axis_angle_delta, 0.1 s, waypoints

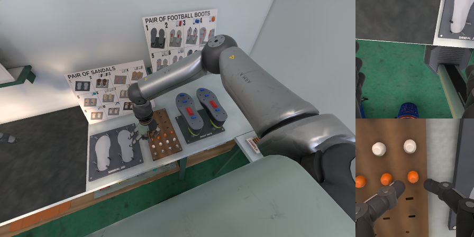R 498 -11 39, 1 3 -100, 1 100 3, 22, tips 0 -21 145, 23 102 130, 0 19 146, -23 102 129. L 453 425 332, 0 0 -100, 0 -100 0, 126, tips 0 76 145, 23 -74 147, 0 -74 147, -23 -74 147. Base. Head -21 53. Camera 124 -24 663, 56 -22 -80, -36 -93 0

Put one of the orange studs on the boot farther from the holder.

right position: 0.0 -0.1 -0.6; rotation: 0.95 0.32 0.02 0.1; gripper: 2.3; thumb: 0.0 0.0 0.0; index: 0.0 0.1 -0.2; middle: 0.0 0.1 0.1; ring: 0.0 0.1 0.0
left position: 0.0 0.0 0.0; rotation: 0.72 -0.69 -0.04 0.1
base: 0.0 0.0 0.0
